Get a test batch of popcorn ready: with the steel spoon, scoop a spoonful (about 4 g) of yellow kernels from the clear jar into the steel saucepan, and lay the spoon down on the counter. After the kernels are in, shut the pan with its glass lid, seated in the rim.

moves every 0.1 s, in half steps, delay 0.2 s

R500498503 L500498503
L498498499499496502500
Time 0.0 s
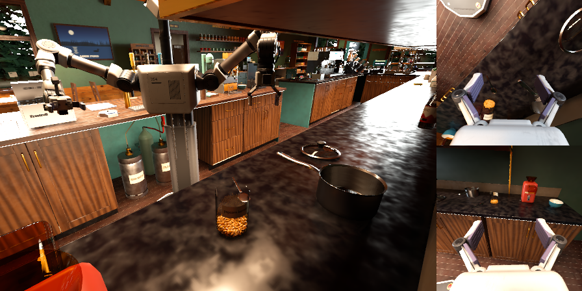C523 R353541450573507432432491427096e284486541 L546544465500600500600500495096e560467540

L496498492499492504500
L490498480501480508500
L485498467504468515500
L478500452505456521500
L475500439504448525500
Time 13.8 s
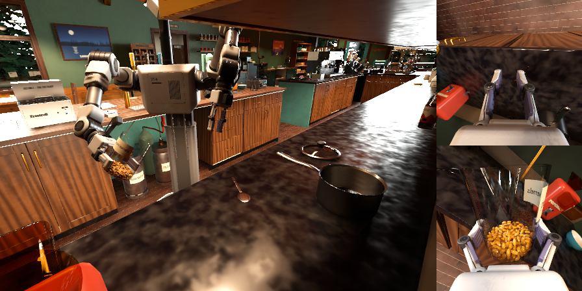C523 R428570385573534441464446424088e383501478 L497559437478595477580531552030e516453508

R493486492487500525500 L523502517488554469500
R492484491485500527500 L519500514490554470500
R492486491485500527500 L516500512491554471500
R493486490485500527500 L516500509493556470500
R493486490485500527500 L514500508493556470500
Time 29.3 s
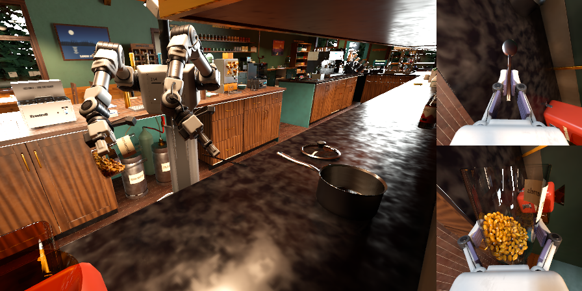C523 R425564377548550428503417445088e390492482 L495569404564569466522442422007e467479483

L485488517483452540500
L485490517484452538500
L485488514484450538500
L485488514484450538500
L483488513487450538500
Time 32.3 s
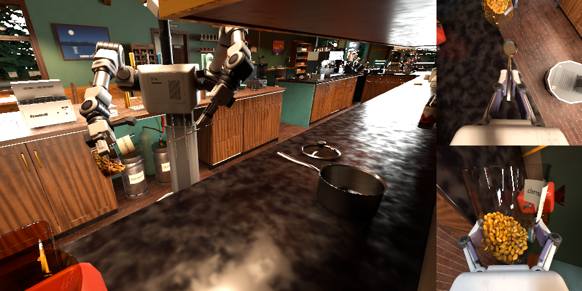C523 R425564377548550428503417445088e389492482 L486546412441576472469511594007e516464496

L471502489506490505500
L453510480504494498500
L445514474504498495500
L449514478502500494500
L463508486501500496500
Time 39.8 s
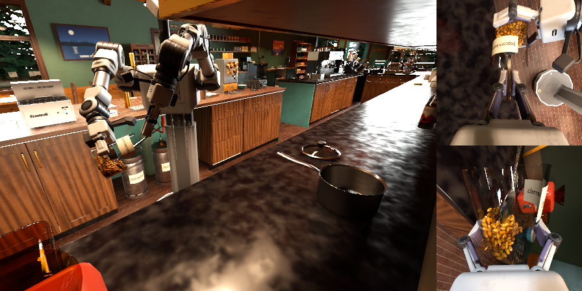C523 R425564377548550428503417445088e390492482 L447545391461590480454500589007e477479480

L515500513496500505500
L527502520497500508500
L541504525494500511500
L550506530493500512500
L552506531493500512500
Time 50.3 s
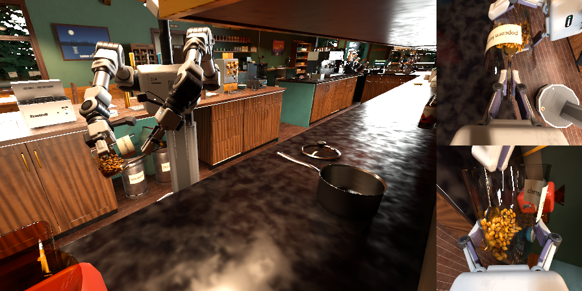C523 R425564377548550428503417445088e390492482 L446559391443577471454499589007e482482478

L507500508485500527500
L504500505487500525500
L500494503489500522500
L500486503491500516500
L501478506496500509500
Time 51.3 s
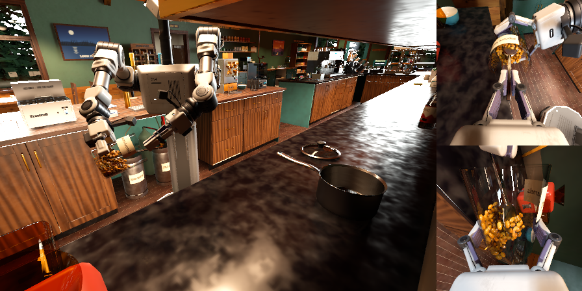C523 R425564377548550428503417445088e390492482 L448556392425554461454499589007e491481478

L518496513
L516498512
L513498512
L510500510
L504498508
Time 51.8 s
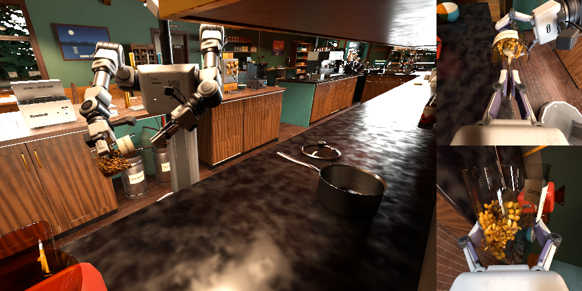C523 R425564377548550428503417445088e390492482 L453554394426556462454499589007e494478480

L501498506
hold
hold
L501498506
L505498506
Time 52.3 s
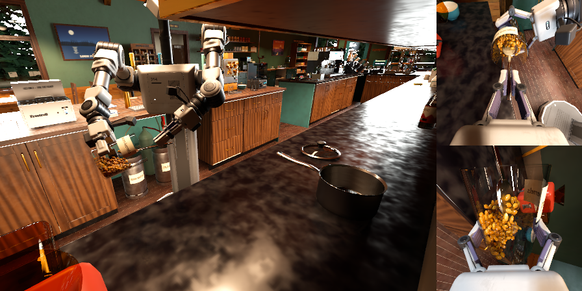C523 R425564377548550428503417445088e390492482 L455555395426556463454499589007e495477481

L513500509499500502500
L518502513
L523502517498500503500
L526502519
L529502521
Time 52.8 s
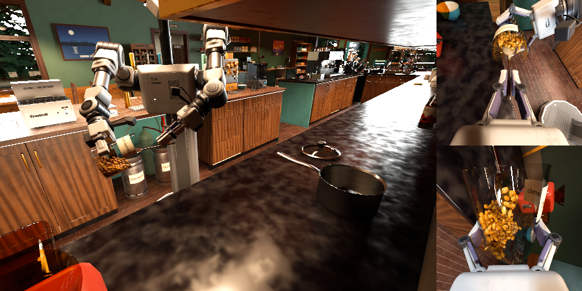C523 R425564377548550428503417445088e390492482 L457555396426555462454499589007e498477481

L529502519499500502500
L529502519498500503500
L529504519
L529504519498500503500
L530504517
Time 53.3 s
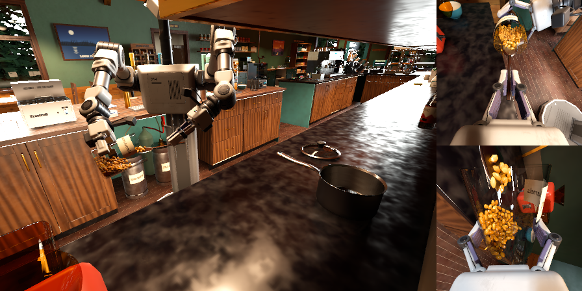C523 R425564377548550428503417445088e389492482 L465556400425553461454499589007e505476483

L531502515499500502500
L529502514499500502500
L532504511
L537504507499498502500
L545504503500496500500
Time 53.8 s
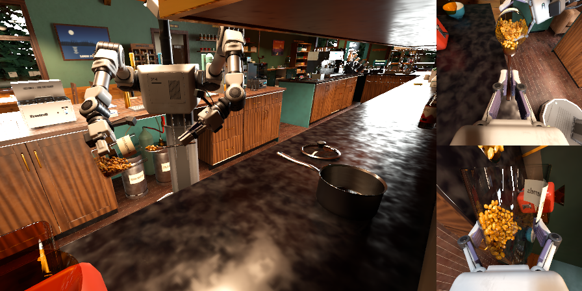C523 R425564377548550428503417445088e389492482 L473558403424551461454499589007e513476485

L552506501500496500500
L560508497500496500500
L564508495500494500500
L566506494500492500500
L568506495500492500500
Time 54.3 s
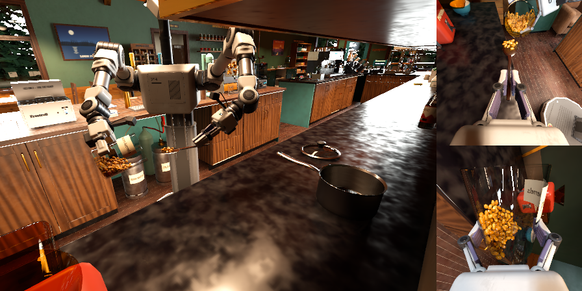C523 R425564377548550428503417445088e389492482 L485560403424550459452499588007e522480486

L567506497500492500500
L566508499498492499500
L567508500498490499500
L568506498498490499500
L567506500501490498500
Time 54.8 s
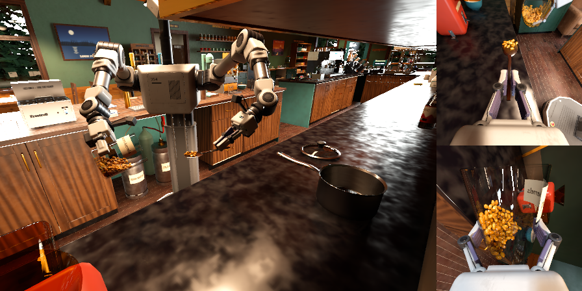C523 R425564377548550428503417445088e389492482 L502562402427550454446499584007e533485488

L567506500501490498500
L568506503500490500500
L568506503500488500500
L566506504500488500500
L565504506498488499500
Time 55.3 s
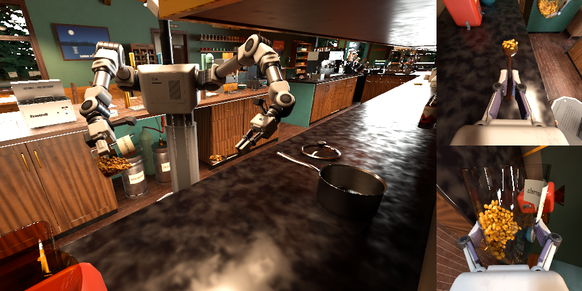C523 R425564377548550428503417445088e389492482 L519564401431550448440499580007e542490492

L567504507498488499500
L568504508500486500500
L570506509500484500500
L569506511500484500500
L566504511501484498500
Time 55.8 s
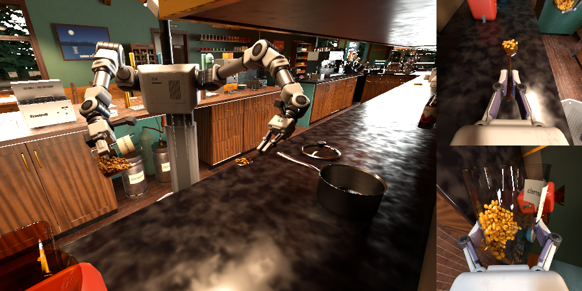C523 R425564377548550428503417445088e389492482 L537566401436550441432499573007e550494496

L566504511501482498500
L566502511500482497500
L567502514500480497500
L565502516501480498500
L561502518503480500500
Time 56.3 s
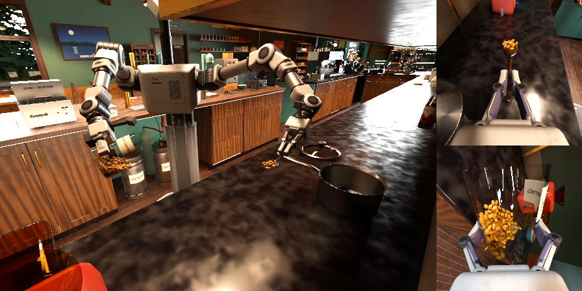C523 R425564377548550428503417445088e389492482 L554568403445551433422499563007e557498502

L559500518501480498500
L556500519502480497500
L550500517502480497500
L548500516503480500500
L545500516501478498500
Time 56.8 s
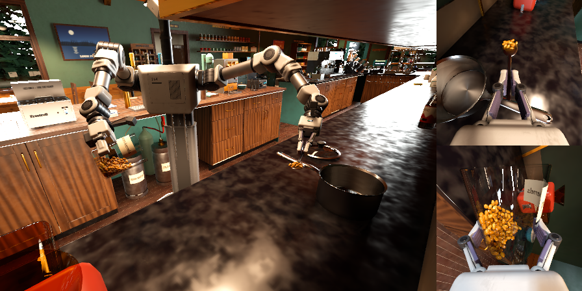C523 R425564377548550428503417445088e389492482 L570570407458552426413499549007e563499509

L544498518501478498500
L541500518501480498500
L539498518503480500500
L537500517503480500500
L535498516501480498500
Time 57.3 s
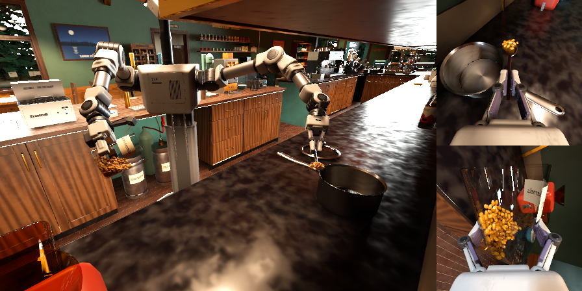C523 R425564377548550428503417445088e389493482 L582571410472554421406499533007e567500515

L533498517501480498500
L530498517501480498500
L525496516501482498500
L524496515500484500500
L516496512502488501500
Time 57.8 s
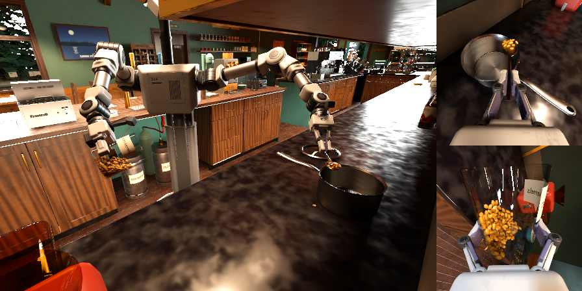C523 R425564377548550428503417445088e389493482 L591571413486556418401499516007e571501521

L513496509500490500500
L508496509501492498500
L504496508
L500494507500498500500
hold
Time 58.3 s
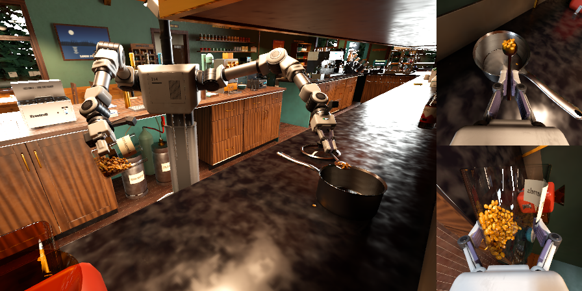C523 R425564377548550428503417445088e389493482 L596572414495556417400499506007e572502524

L498494506
hold
hold
hold
hold
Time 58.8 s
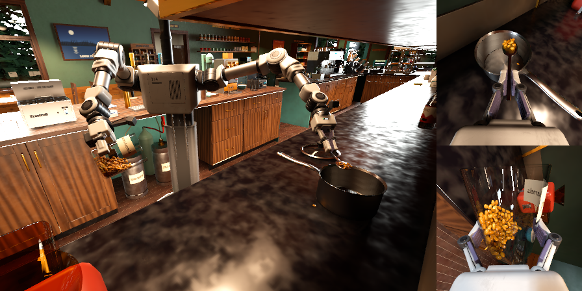C523 R425564377548550428503417445088e389493482 L596572415495556417400499505007e572502524

L497492508
L496490509
hold
hold
hold
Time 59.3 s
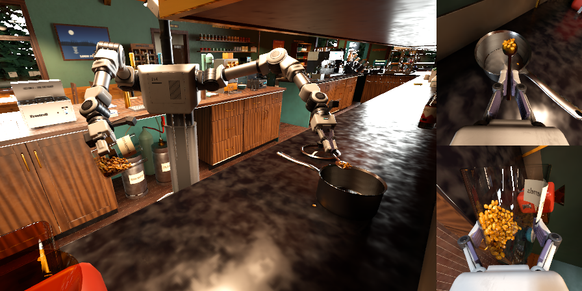C523 R425564377548550428503417445088e389493482 L596572415495556417400499505007e573502524

L498496503503500500500
L498498503508500499500
L497500500516500499500
L498502499523500499500
L497502498528500499500
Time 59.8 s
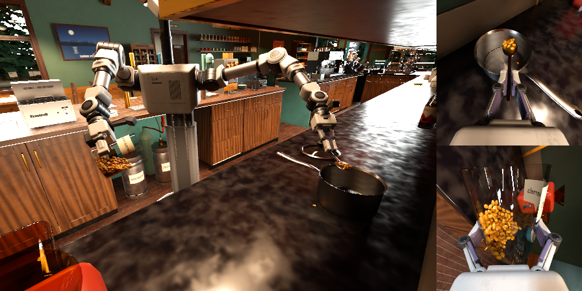C523 R425564377548550428503417445088e389493482 L596572415496559419400499505007e572501523

L498504496532498497500
L498502496532498497500
L496498495531498498500
L495494496528500499500
L495492496528500499500
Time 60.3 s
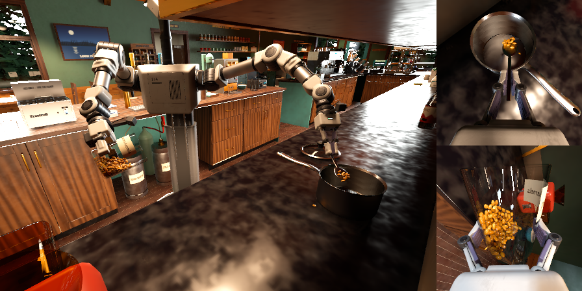C523 R425564377548550428503417445088e389493482 L597574413496577436400499505007e565498512

L498492496527500497500
L498492496527500497500
L497492498520500497500
L494494501513500499500
hold
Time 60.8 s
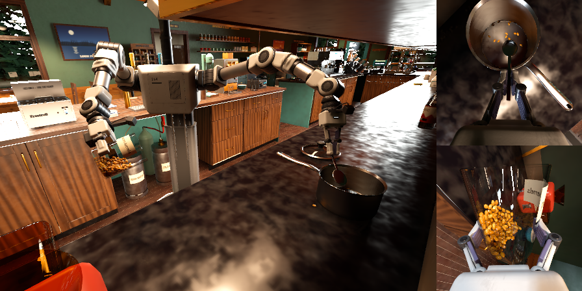C523 R425564377548550428503417445088e389492482 L597573411497590456400499505007e556501500

L497494508
L497486510496498499500
L498474516493498500500
L497454525486500499500
L497440530482500501500
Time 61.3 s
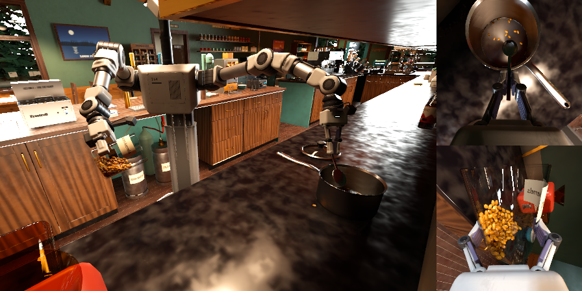C523 R425564377548550428503417445088e389492482 L596572411498591458400499504007e554502497

L497444530482500501500
L498460523489500502500
L496480512
hold
hold
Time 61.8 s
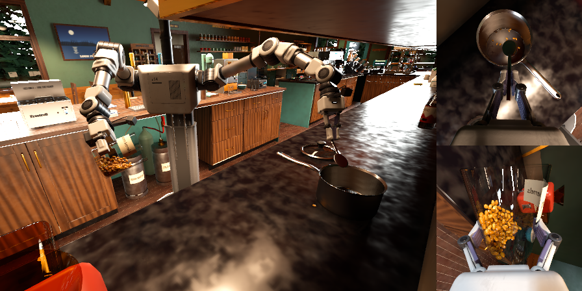C523 R425563377548550428503417445088e389492482 L597561416497585448400499504007e561491511

hold
hold
R498496509501500496500 L487490501493504502500
R500500510504500491500 L476482489488508503500
R501506513509500484500 L455470474478514509500
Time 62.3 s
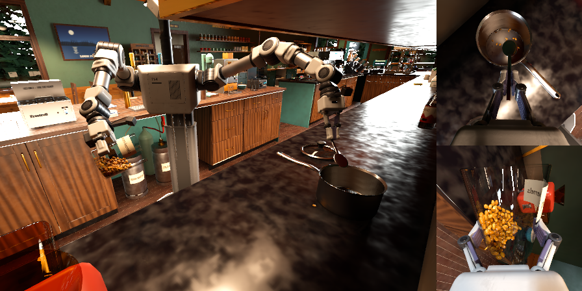C523 R425564377548550428503417445088e389492482 L597561416497585448400499504007e561491511

R501508513511500478500 L434460459470520510500
R501508516512500474500 L409452445461526513500
R503508517512500474500 L393450439455530514500
R504508518513500475500 L386464443457532515500
R504508518515500473500 L378482447461532513500
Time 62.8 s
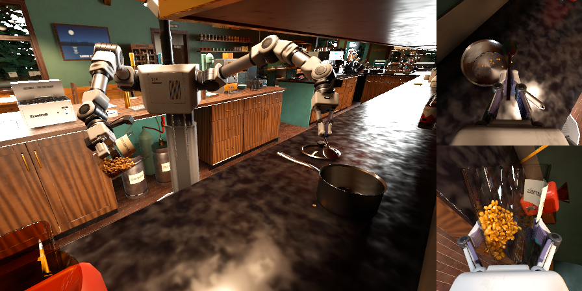C523 R426565379556547432490422438088e387494481 L582553405482571432402494521007e561489512

R504508518516500472500 L376506456468530509500
R503510517513500472500 L376524463476528505500
R503508517513500472500 L377544471483528503500
R503508517513500472500 L377558479487528501500
R504508515513498472500 L379568485491528498500
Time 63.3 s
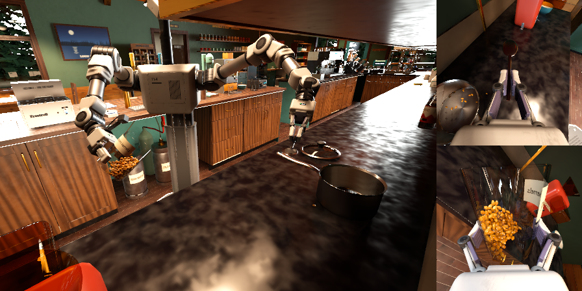C523 R427568383566541437473434430088e385496480 L553553393458550424411496546007e553489503

R505508516513498472500 L379574493495528496500
R503508517513500472500 L381576499498528496500
R503508517515500473500 L381578507501528496500
R503506517515500473500 L383576511504528495500
R504506518513500472500 L384578516505528494500
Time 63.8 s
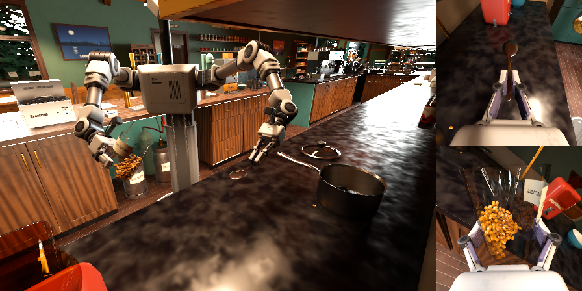C523 R428571386574531441459451423088e382501478 L524571390443548433424500565007e540495488

R504508518513500472500 L385576522506530495500
R504508515513500472500 L391574527506530495500
R504508515513500472500 L408568524506524495500
R503508517513500472500 L434562519505518496500
R503506517513500472500 L465552514
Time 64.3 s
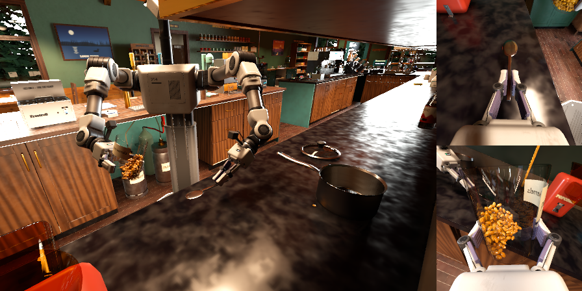C523 R430573389580520444450471418088e381506476 L497590393431554451442500581007e524503476

R504506518515500473500 L486544509
R504506515512500474500 L498530506
R504508515511500476500 L499520504
R502506511509500482500 L499508502
R498502509507500488500
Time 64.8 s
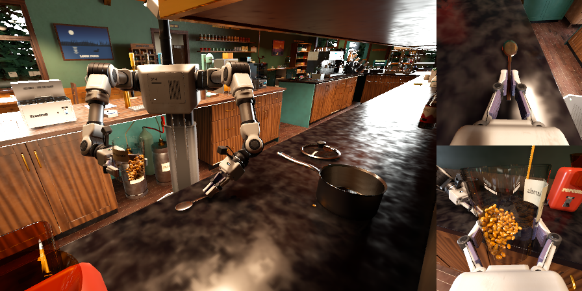C523 R431576392583508445446492416088e380511475 L490602395429555456447499585007e518513472

R498498506
L498498503500500497500
hold
hold
hold
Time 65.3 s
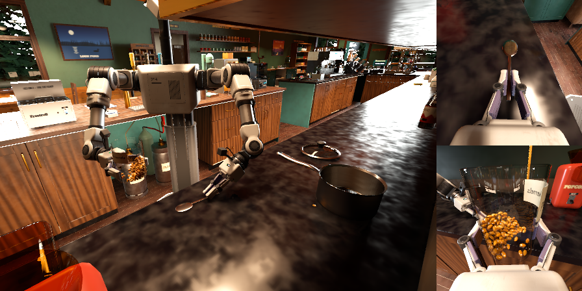C523 R431577393584504445445500416088e380515475 L490603395429555456447499585007e518514472

hold
hold
R499496502 L499500502
hold
hold
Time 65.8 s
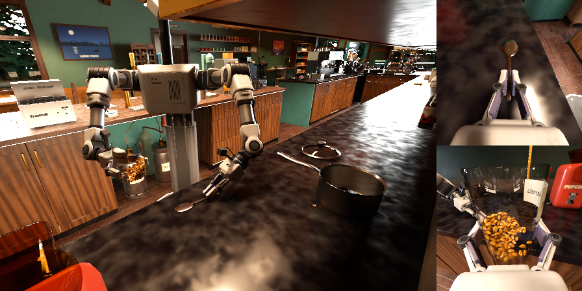C523 R431577393584504445445499416088e380514475 L490603395429555456447500585007e517514472

hold
hold
hold
L498500503500500500522
hold
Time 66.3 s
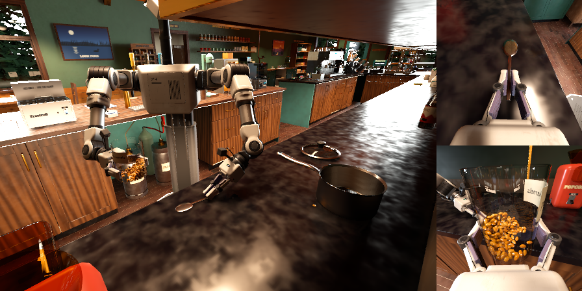C523 R431577393584504445445499416088e380515475 L490603395429555456447500585007e517514472

hold
R498498503501500498500
L499498502
L502488504
L508476509
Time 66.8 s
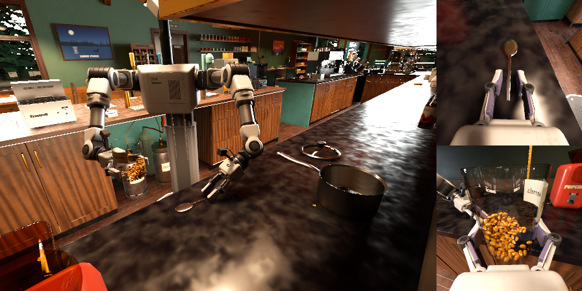C523 R431577393584504445445500416088e380515475 L490603395429555456447500585029e517514472

L515450513
L517428520500500500503
L497406520501502498500
L474390515502502497531
L449380512502504497500
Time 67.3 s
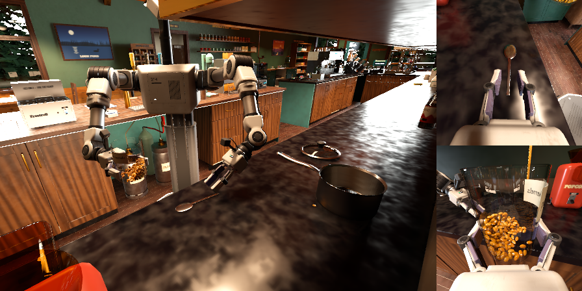C523 R432577393584504446446500416088e380515475 L494593397429555456447499585032e521507474

L436376510502504497540
L426378510502506497533
L422380512504506495500
L412386515504506495500
L402396515504506495500
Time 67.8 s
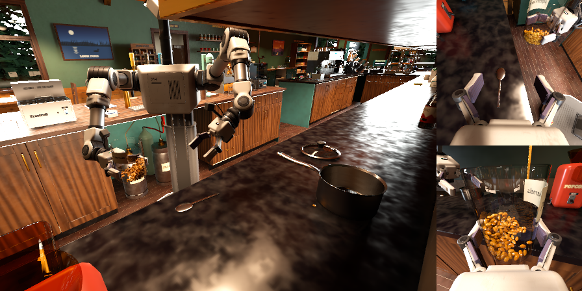C523 R431577393584504446446500416088e380515475 L480565400430558459449500586096e516483482

L389416515504506495500
L381438514504506495500
L385476507502506497500
L395510497501506498500
L412540485501504498500
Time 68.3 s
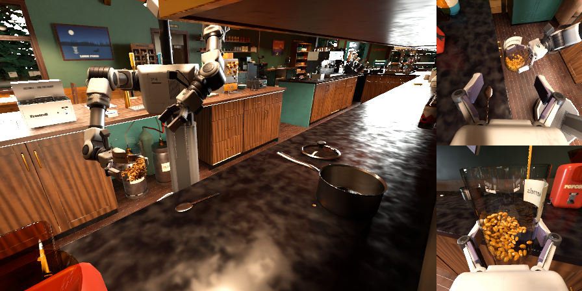C523 R431577393584504446445500416088e380515475 L455544403432563464452499588096e496466489

L429552475
L442552474499500502500
L451546479
L459538482
L460536483
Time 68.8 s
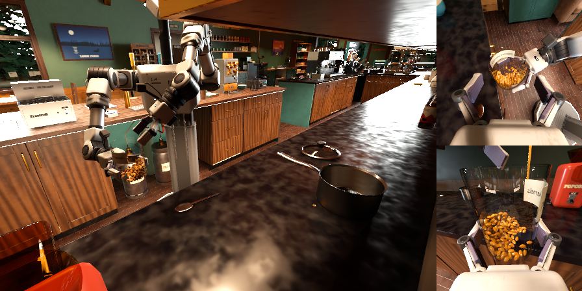C523 R431577393584504445445500416088e380515475 L436554398432565466454499589096e479474483

L466532485
L474526488499500502483
L485514494
hold
hold
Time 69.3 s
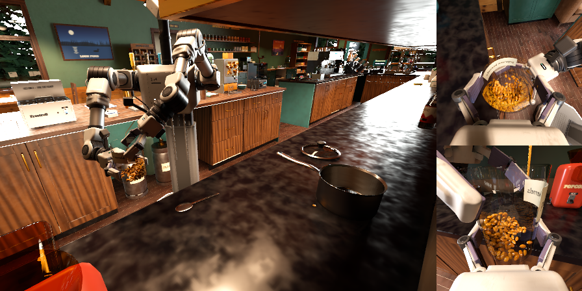C523 R431577393584504445445500416088e380514475 L427562393431564466455499589092e473483479

hold
hold
hold
R500498503500500500510
hold
hold
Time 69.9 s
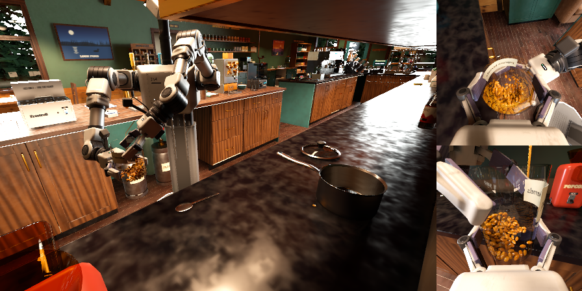C523 R431577393584504445445500416088e380515475 L427562393431564466454499589089e472484479

hold
R494496508
R478496516
R455496531
R427496548
